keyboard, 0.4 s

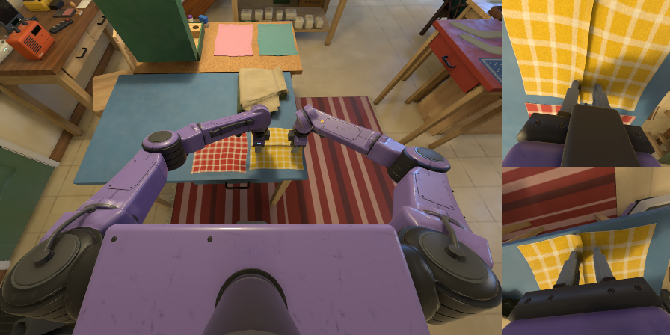R 204 692 414, 0 100 0, -1 0 -100, 29. L 33 692 416, 0 100 0, -1 0 -100, 29. Base. Head 0 66. Camera 1485, 0 91 41, 100 0 0

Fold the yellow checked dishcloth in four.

R> f1 x8 L> x9
